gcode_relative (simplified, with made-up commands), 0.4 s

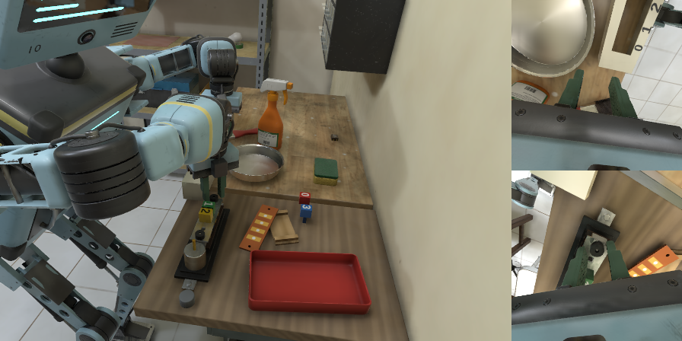R 434 25 68, 0 0 -100, 73 68 -1, 29. L 372 293 100, 0 -1 -100, -100 -9 0, 38. Base. Camera 655 -587 563, -16 82 -55, 97 22 4

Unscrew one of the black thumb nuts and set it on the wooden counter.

T1 G91 G1 X0.0 Y0.0 Z0.0 A0.0 B0.0 C-24.4 S28.9
